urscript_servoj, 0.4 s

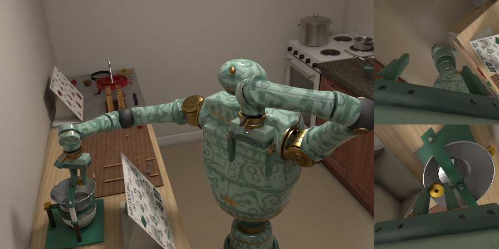R joints 72 63 -56 78 -148 128 -65, 489 -480 245, -1 1 -100, 51 -86 -2, 29. L joints 163 43 -120 103 -87 124 -172, 356 232 545, 7 0 -100, 0 -100 0, 110. Torso joints 389. Base. Camera 1124 763 1168, -63 -62 -47, -68 73 -6
servoj([1.2641, 1.0985, -0.9708, 1.3649, -2.5785, 2.2331, -1.1396]) # right
rq_move(188) # right
servoj([2.8435, 0.7576, -2.0901, 1.7908, -1.5247, 2.1670, -3.0046]) # left
rq_move(0) # left
set_torso([0.389])
set_base([0.000, 0.000, 0.0000])

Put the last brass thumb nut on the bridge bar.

servoj([1.4657, 0.8561, -1.1892, 1.0232, -2.5249, 2.1179, -1.5075]) # right
rq_move(254) # right
servoj([2.8455, 0.7572, -2.0893, 1.7899, -1.5237, 2.1697, -3.0057]) # left
set_base([0.000, 0.000, 0.0001])
